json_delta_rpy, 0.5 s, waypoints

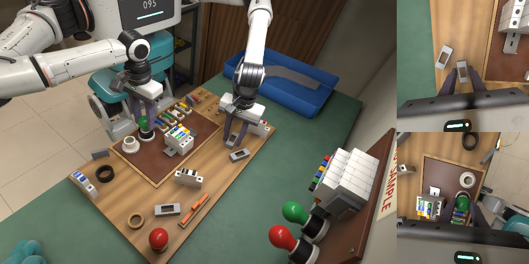R 314 -172 90, 0 0 -100, -98 -20 0, 43. L 525 35 32, 0 0 -100, -95 -30 0, 38. Base. Camera 765 -440 613, -43 52 -74, 71 70 8

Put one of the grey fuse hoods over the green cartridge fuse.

{"right": {"position": {"x": 0.0, "y": 0.2, "z": 0.0}, "rotation": {"roll": 0.0, "pitch": 0.1, "yaw": -0.9}, "grip": 0.45}, "left": {"position": {"x": 0.0, "y": 0.1, "z": 0.1}, "grip": 0.00}, "base": {"forward": -0.1, "left": 0.0, "turn_left": 0.0}}
